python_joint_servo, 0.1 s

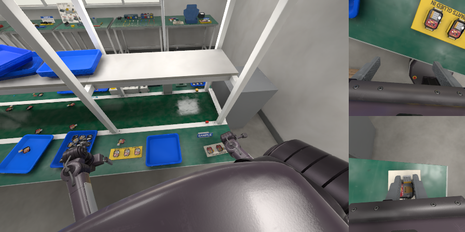R joints -28 28 4 90 15 -69 89, 273 -523 41, -5 -53 -84, -100 9 1, 24. L joints -3 -1 18 95 -10 -92 -8, 420 321 107, 0 0 -100, 0 -100 0, 110. Torso joints 873. Base. Camera 122 -27 825, 55 -21 -81, -35 -94 0
right.servo_j([-0.482, 0.481, 0.064, 1.577, 0.268, -1.202, 1.555])
right.gripper.move(0.024)
left.servo_j([-0.055, -0.024, 0.312, 1.666, -0.181, -1.607, -0.132])
left.gripper.move(0.110)
torso.move(0.873)
base.move(0.000, 0.000, 0.000)

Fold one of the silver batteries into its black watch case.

right.servo_j([-0.426, 0.266, 0.424, 1.585, -0.053, -1.198, 1.422])
